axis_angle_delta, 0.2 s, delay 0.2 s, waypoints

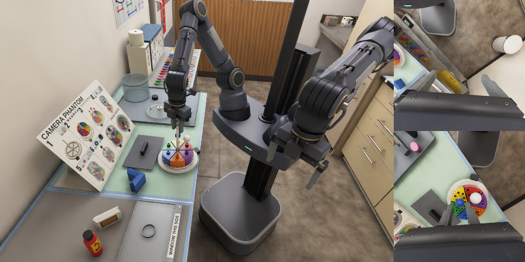R 411 -160 147, 0 0 -100, -18 98 0, 30. L 397 323 307, 0 0 -100, 0 100 0, 110. Base. Camera 854 459 758, -52 -58 -63, -76 64 4

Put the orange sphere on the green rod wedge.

right position: -5.7 -8.3 0.0; rotation: 0.00 0.01 -1.00 16.5; gripper: 4.0
left position: 0.0 0.0 0.0; rotation: 0.25 -0.97 0.00 0.1
base: -0.1 0.0 0.0
